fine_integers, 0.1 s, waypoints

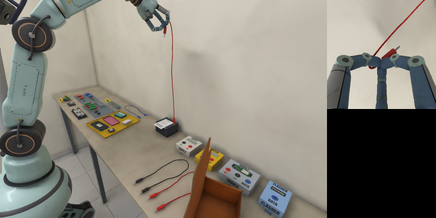R 580 -132 660, 80 -15 -58, -11 92 -39, 0, tips 0 -9 133, 5 3 130, -8 6 133. Base. Camera 17 -736 629, 61 67 -43, 74 -67 1
58044,-13173,65992,-3409,21924,-3839,43,0,-909,13309,470,308,13028,-816,566,13325,0,0,0

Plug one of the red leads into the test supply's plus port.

58055,-13236,65987,-3460,21967,-3894,51,0,-422,12822,97,99,12678,-45,31,12678,38,-57,7
